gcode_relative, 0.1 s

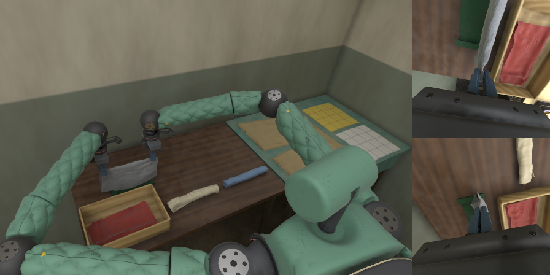R 757 310 170, 0 0 -100, -99 -14 0, 3. L 725 528 171, 0 0 -100, -99 -14 0, 10. Camera -224 486 1073, 72 -32 -62, -35 -93 7

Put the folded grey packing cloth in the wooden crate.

T1 G91 G1 X-5.2 Y10.3 Z-0.6 A0.0 B0.0 C0.0 S4.3
T2 G91 G1 X-4.9 Y10.5 Z0.0 A0.0 B0.0 C0.0 S5.3
